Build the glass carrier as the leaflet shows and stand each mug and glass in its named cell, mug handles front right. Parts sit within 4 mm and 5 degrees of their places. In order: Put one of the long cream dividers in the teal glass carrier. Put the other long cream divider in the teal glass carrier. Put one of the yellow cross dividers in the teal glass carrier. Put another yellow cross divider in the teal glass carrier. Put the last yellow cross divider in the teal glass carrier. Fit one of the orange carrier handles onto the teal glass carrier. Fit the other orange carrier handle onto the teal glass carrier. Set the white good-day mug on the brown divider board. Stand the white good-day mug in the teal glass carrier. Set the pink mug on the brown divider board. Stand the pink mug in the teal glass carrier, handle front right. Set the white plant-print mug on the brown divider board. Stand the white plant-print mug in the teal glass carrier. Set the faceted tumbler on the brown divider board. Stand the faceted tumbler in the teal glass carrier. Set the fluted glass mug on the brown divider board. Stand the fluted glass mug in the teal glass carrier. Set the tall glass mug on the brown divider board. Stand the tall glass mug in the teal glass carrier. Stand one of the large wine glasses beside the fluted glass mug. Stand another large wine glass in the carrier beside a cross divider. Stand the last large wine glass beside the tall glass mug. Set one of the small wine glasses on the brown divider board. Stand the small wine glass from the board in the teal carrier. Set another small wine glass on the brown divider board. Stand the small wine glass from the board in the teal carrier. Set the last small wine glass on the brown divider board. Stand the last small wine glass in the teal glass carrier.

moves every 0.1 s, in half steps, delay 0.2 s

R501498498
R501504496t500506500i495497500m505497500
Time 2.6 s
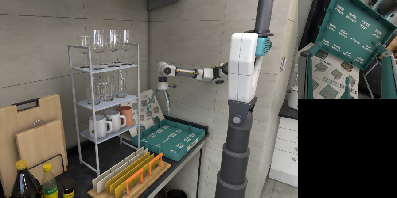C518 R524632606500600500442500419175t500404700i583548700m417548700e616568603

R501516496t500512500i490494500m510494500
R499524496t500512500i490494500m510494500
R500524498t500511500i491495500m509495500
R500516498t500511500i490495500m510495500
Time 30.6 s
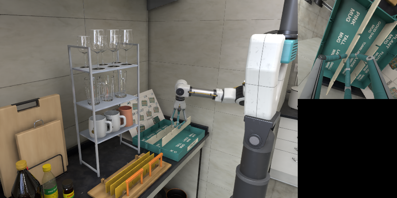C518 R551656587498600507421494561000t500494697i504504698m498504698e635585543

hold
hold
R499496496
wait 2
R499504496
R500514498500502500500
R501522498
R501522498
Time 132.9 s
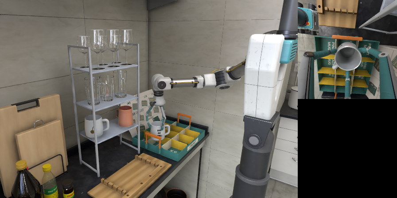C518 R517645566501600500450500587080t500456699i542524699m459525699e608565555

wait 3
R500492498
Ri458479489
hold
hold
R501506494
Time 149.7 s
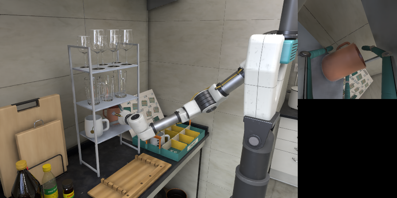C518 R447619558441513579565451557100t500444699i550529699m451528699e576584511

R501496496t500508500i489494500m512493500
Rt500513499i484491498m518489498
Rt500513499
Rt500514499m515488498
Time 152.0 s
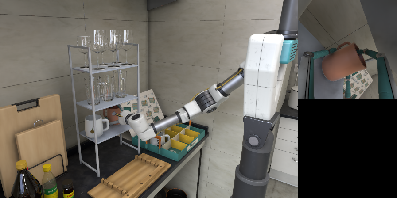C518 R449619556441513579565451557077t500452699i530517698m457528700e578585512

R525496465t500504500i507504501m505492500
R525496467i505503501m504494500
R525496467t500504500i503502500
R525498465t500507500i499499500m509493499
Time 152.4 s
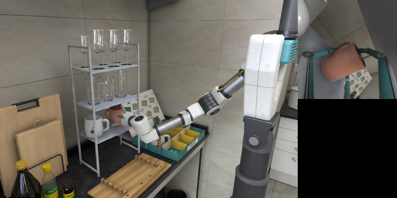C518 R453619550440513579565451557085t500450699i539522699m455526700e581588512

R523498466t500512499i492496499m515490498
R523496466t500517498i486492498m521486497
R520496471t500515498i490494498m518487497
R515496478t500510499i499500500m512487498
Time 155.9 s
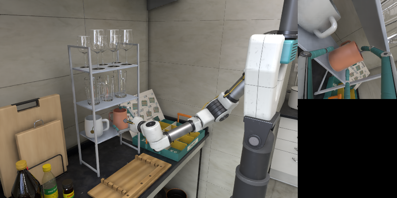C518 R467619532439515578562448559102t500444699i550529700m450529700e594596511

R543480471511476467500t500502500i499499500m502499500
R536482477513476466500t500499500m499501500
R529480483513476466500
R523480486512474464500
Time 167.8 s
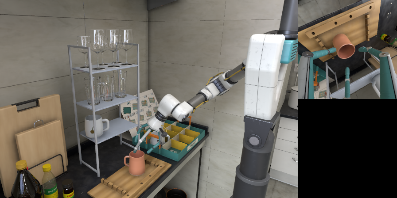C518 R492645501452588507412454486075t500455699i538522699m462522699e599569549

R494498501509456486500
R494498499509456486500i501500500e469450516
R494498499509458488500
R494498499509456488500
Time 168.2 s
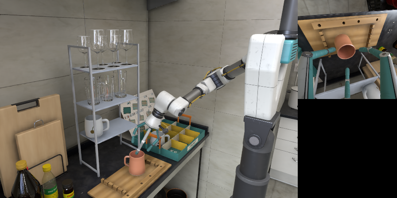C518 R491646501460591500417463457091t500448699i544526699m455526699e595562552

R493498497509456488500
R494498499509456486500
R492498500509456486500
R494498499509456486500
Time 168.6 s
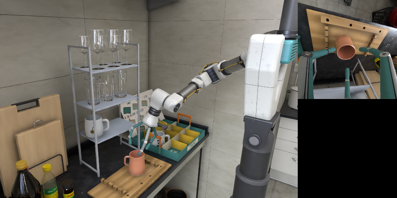C518 R491646501466594496428471437091t500448699i545526699m455526699e589554553

R493498497509456486500
R493498497509456488500
R493500496509456488500
R493500497511458487500e459468483
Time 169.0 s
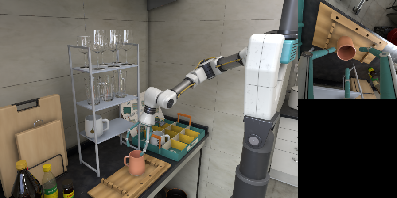C518 R490646501476597493446480418091t500448699i545526699m455526699e582548551

R493498497511458487500
R493498497511456485500
R493500497509456486500
R493500496509456486500
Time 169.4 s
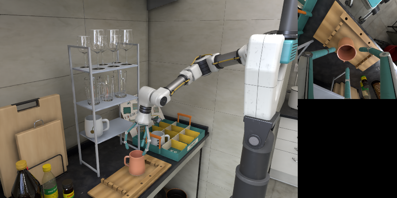C518 R489647502486599494471490405091t500448699i545526699m455526699e575543548

R493500496509456488500
R493498496509456488500
R495504495508462490500
R498512499506474492500
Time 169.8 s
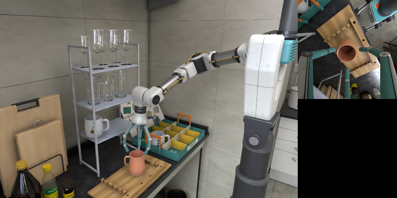C518 R489647501495600496494496400091t500448699i545526699m455526699e568541543

R500514498505486495500
hold
hold
R501500498
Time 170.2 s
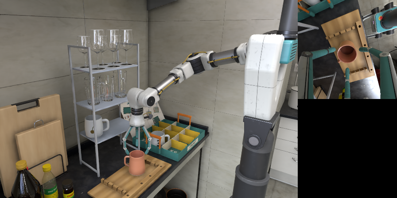C518 R488649502500600500509500400091t500448699i545526699m455526699e565541539

hold
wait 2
R500510498
R498522499500502500500
R498536499e494518485
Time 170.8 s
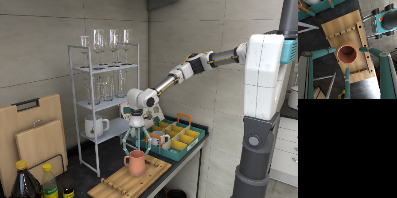C518 R488650502500600500510500400091t500448699i545526699m455526699e565541539

R498540500
R500534498
R501526498
R501514498
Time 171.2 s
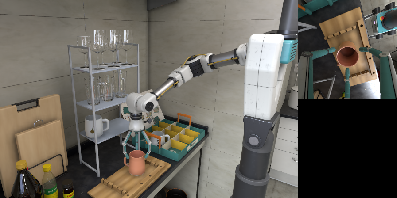C518 R488657502500600500509500400091t500448699i545526699m455526699e564545537

R500506498
hold
Rt500503500i498499500m502498500
Rt500505500i496497500m504497500
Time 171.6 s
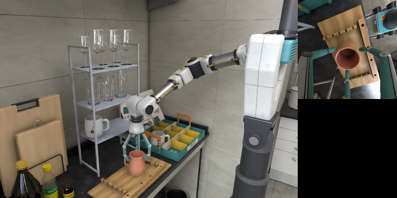C518 R488659502500600500509500400091t500448699i545526699m455526699e564546536

Rt500505500m504497500
Rt500505500i496498500m505498500
Rt500505500i495498500m505498500
Rt500505500m504498500
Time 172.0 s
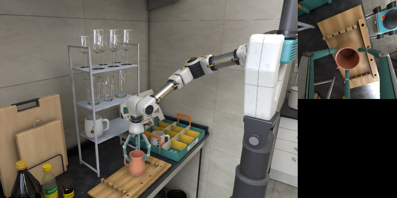C518 R488659502500600500509500400078t500456699i540523700m460523699e564546536

Rt500501500i499499500m501499500
Rt500512499i485491498m515491498
Rt500524496i470483493m530483493
Rt500532492i459477488m541477488
hold
Rt500530493m540476488
Rt500528494i460477488
hold
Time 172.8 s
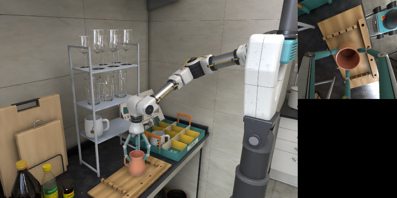C518 R488659502500600500509500400074t500459698i538522699m462523699e564546536

hold
R501478498
R501456498502502500500
R504426501502508501500
R512412505500516500500
R521424511500528500500e519456539
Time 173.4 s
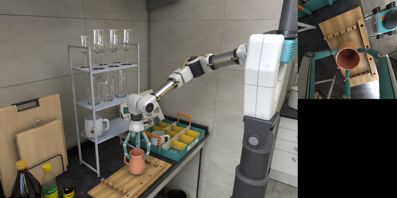C518 R489651502500600500506500400074t500459698i538522699m462523699e565543538

R529448518500538500500
R533472519500544500500
R535484518500546500500
R536488520500548500500i459478488
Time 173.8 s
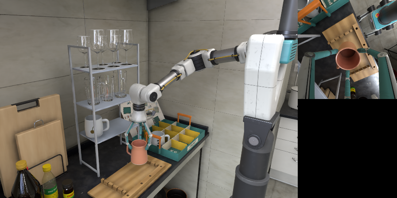C518 R493643505499600500487500401074t500459698i538522699m462523699e569537545

R536492520500548498500
R536492520500546498500
R534490521500546500500
R533490519500546500500e533496525
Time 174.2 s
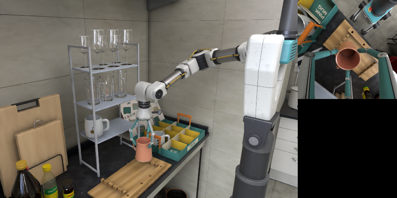C518 R500642510500600500456500410074t500459698i538523699m462523699e575538550

R533490519500546500500e535498525
R536490520500546500500e532498523
R536490520500546500500e537500524
R536490520500546500500e534498523
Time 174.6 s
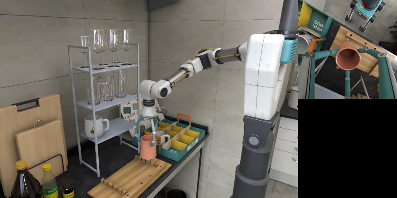C518 R505641513500600500435500424074t500459698i538523699m462523699e581537555

R534490521500548500500
R533490519500546500500
R534490521500546500500
R536490520500546500500
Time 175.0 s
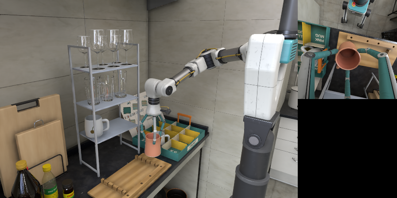C518 R511639518499600500414500449074t500459698i538523699m462523699e588537559

R534490521500548500500
R534490521500548500500i460478488m541477488
R533490519500546498500
R535490518500546498500
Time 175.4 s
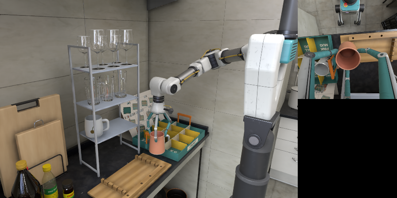C518 R517638522499600500403499476074t500459698i538523699m462523699e595538562

R536490520500546500500
R536490520502546500500e541496517
R536490520502546500500e541498515
R534490521500546500500e538496514
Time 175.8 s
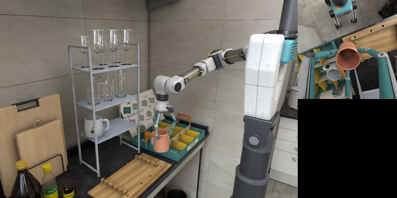C518 R523637526500600500400500501074t500459698i538523699m462523699e602539565

R532490521500546500500
R530490522500548500500i459479487
R530490524500548500500
R528490524500546500500
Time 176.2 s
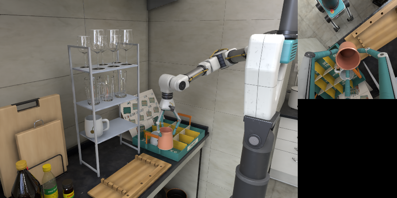C518 R529636530500600500404500529074t500459698i538523699m462523699e609538567

R527490527500546500500
R525490527500546500500
R523488529502546500500
R521488530502546500500e530492507
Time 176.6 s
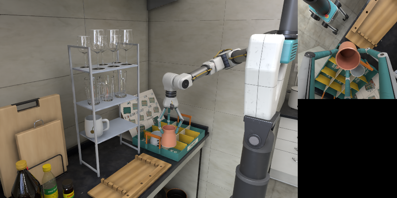C518 R533635535500600500417500555074t500459698i538523699m462523699e616539569

R520490532500546500500
R518490533500548500500
R518490535500548500500
R518492535500546500500
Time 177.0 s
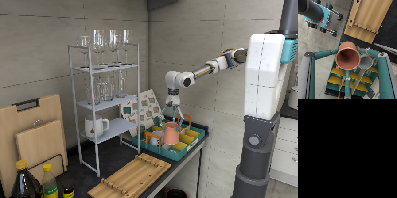C518 R537634541500600500436500577074t500459698i538523699m462523699e621538570

R517498535500544500500
R513522528500538500500
R509546520502528500500
R507554511502516500500e503520495
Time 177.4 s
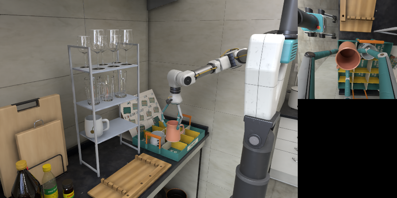C518 R540636548500600500461500592074t500459698i538523699m462523699e626539570

R503544503
R500522498
R501508496
hold
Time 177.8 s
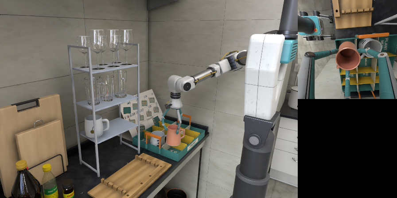C518 R540644550500600500465500594074t500459698i538523699m462523699e625542569

hold
R501508496m541478487
R501520496
R501536494
R499542496
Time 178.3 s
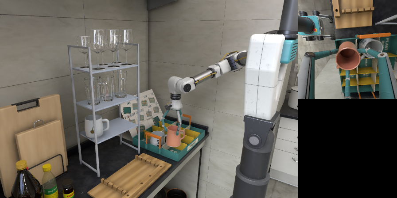C518 R541645550500600500465500594074t500459698i538523699m462523699e625543569

R501548496500502500500
R501546498
R501538498
R501530496
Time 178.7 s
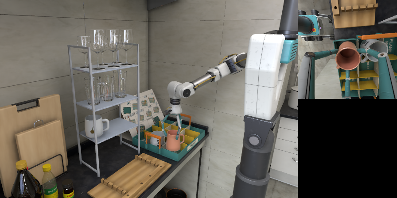C518 R540653549500600500466500594074t500459698i538523699m462523699e624547567

R500522498
R501518496
R500510498
R500504498t500521496i468484492m531483492
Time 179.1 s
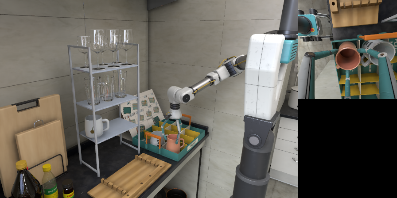C518 R540660549500600500466500594074t500459698i538523699m462523699e623550566

Rt500507499i489495498m511494498
Rt500499500i501500500m500501500
R501498498t500499500i501501500m499501500
Rt500499500i501501500m499501500
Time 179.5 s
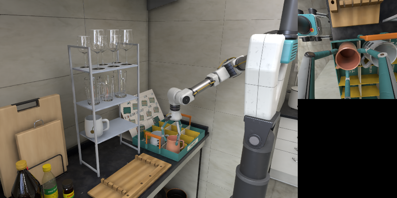C518 R540660549500600500466500594077t500457698i539524699m460524699e623551566

Rt500499500i501501500m499501500
Rt500494500i505503500m496503500
Rt500492500m495502500
Rt500494501i503501500m497501500
Rt500498501m499499500
hold
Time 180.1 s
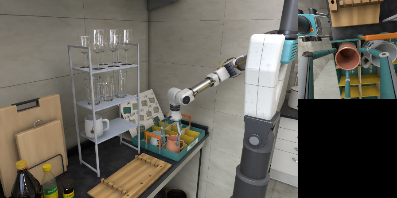C518 R540660549500600500466500594090t500449699i544527699m456527699e623551566

hold
R500478498e499484506
R499454496t500497500i503501500m498501500
R495420495500498502500t500492500i507504500m493504500
R487398489503494503500t500491500i508504500m492505500
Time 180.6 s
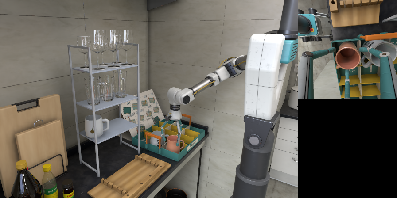C518 R540657549500600500466500594091t500448699i545526699m455526699e623548567

R470384476509486510500
R452388462512478516500e490460511
R435404452515472521500
R424420446518470523500
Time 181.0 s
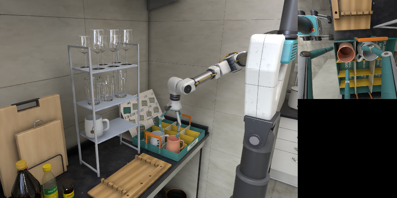C518 R536639547494600504460494591108t500439700i552530699m447531699e624542569

R421440443520468524500
R419452443521466526500
R421462445521466526500
R421464445519466528500e465508490
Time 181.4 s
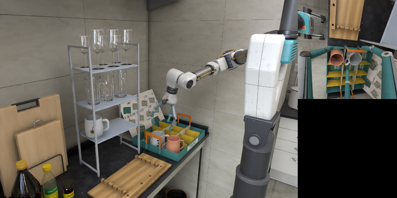C518 R521627538478597513445477580109t500439699i552530699m447531699e617540569

R421464445519466528500e465506490
R419464445519466528500e465504490
R419464445521466526500
R419464445521466526500
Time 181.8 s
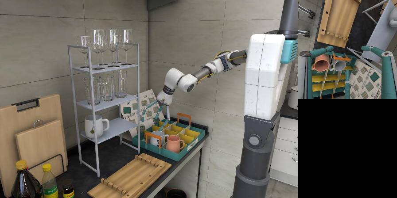C518 R503620528457589517434456561109t500439699i552530699m447531699e609542566

R420464447521466526500
R422466448519466528500
R422466448519466528500e470510485
R422468448519466528500e470508485
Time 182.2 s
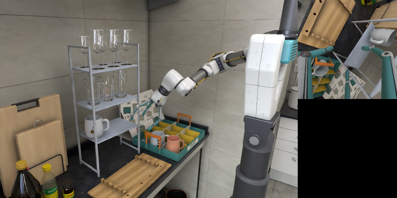C518 R490614520443580517432441544109t500439699i552530699m447531699e602544563

R420470447519466526500e467508483
R418478447519466526500e469516481
R421498451519468526500e472528476
R427518453519470526500e477540473
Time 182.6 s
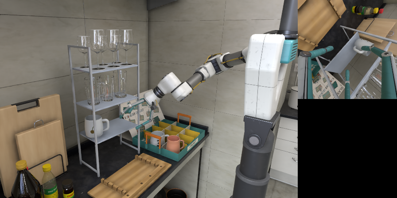C518 R474608511428568512435427522109t500439699i552530699m447531699e595546560

R442526462515476521500
R461522472510482514500
R480512484
R492504492
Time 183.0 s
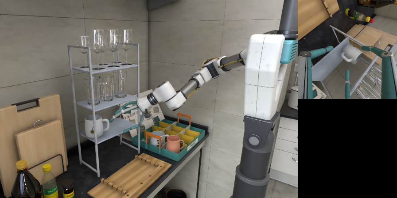C518 R463611504418557507443418505109t500439699i552530699m447531699e590552555

R499500496500498502500
hold
hold
R487504507
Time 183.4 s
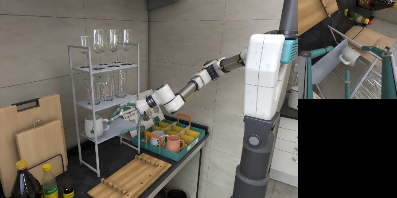C518 R461612503417556505444417504109t500439699i552530699m447531699e591553555

R475510516
R461518526
R456520531
R452522534e481500488
